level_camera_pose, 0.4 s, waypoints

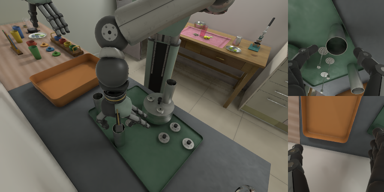R -385 223 598, 0 100 0, 93 0 -36, 126, tips 0 -75 145, 23 74 147, 0 74 147, -23 74 147. L -60 421 265, 0 100 1, -99 0 -15, 67, tips 0 43 145, 23 -102 129, 0 -42 147, -23 -101 131. Base. Camera 560, 5 71 70, 100 -7 0
R404556400500600500593500464126t500500500i500500500m500500500r500500500 L485605316500600501401500485067t500500500i500500500m500500500r500500500 B500500500

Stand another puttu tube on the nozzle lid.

R404556399 L485613316500600501401500485035t500483500i500501501m500517500r500497498
